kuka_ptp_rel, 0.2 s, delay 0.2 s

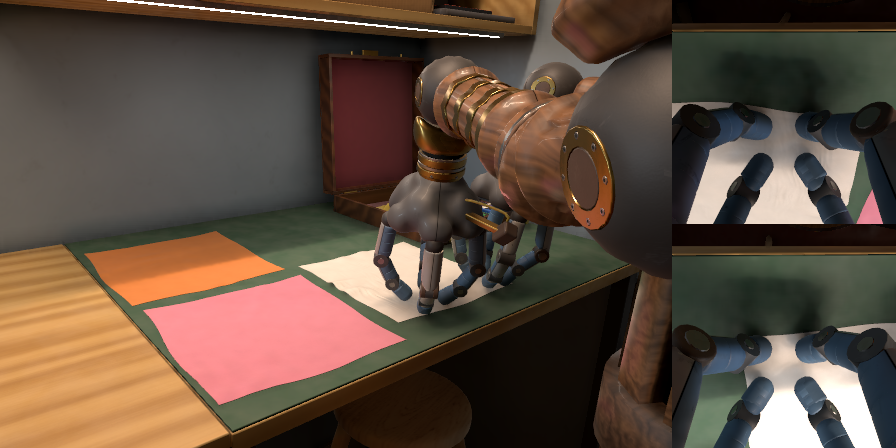R joints -21 -26 3 124 8 -87 -37, 363 -120 24, 13 17 -98, 54 81 21, 35, tips 0 -28 179, 27 0 179, 0 27 179, -27 0 179. L joints 0 -27 -27 122 -11 -85 -12, 337 22 24, 18 -10 -98, -79 57 -21, 34, tips 0 27 179, 27 0 178, 0 -27 178, -27 0 179. Torso joints 528. Base. Camera -223 471 324, 85 -46 -28, -47 -88 3

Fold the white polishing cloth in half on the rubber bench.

R: PTP_REL {A1 -0.03, A2 0.54, A3 -0.25, A4 0.46, A5 -0.64, A6 -1.20, A7 0.70}
R: GRIP(42.0)
R: SET_thumb({thumb_x 0.0, thumb_y 1.1, thumb_z -0.1})
L: PTP_REL {A1 0.23, A2 0.61, A3 -0.08, A4 0.49, A5 0.57, A6 -1.53, A7 -0.23}
L: GRIP(44.3)
